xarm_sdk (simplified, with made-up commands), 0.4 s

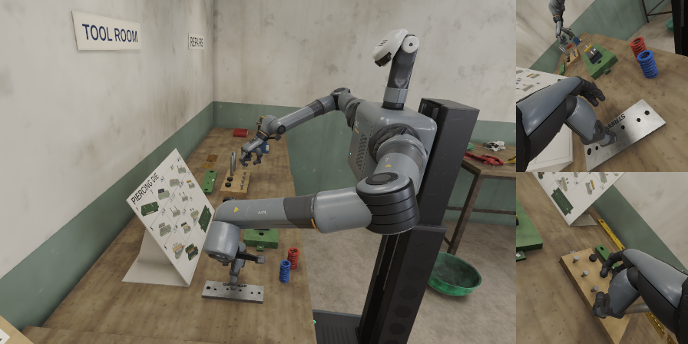R 519 -359 114, 0 0 -100, 88 48 0, 17, tips 17 23 107, 26 70 109, 6 43 75, -13 41 66. L 475 307 45, 0 -7 -100, 1 100 -7, 65, tips 17 -5 124, 27 -88 124, 6 -87 125, -13 -40 67. Base. Camera 385 976 633, 7 -92 -38, -99 -10 6
right.set_servo_cartesian([519.4, -359.2, 114.0, -179.9, -0.3, 118.6])
right.set_gripper_position(154)
right.move_thumb(17.1, 22.8, 107.3)
right.move_index(26.1, 69.9, 109.1)
right.move_middle(5.6, 43.4, 74.6)
right.move_ring(-13.1, 40.6, 66.3)
left.set_servo_cartesian([474.8, 307.3, 45.4, -175.8, -0.2, 179.3])
left.set_gripper_position(579)
left.move_thumb(16.7, -5.3, 123.5)
left.move_index(27.3, -87.6, 124.4)
left.move_middle(5.6, -86.8, 125.0)
left.move_ring(-13.1, -40.0, 66.5)
base.move(0.0, 0.0, 0.0)

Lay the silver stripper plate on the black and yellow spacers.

right.set_servo_cartesian([519.4, -359.6, 113.7, -179.9, -0.3, 118.6])
right.set_gripper_position(149)
right.move_thumb(17.2, 22.1, 107.5)
right.move_index(26.4, 69.3, 109.2)
right.move_middle(5.6, 43.4, 74.7)
right.move_ring(-13.3, 40.2, 65.9)
left.set_servo_cartesian([475.4, 311.0, 38.3, -176.2, 0.1, 180.3])
left.set_gripper_position(569)
left.move_thumb(16.7, -6.3, 123.5)
left.move_index(27.3, -87.8, 124.2)
left.move_middle(5.6, -86.9, 124.9)
left.move_ring(-13.2, -40.1, 66.3)
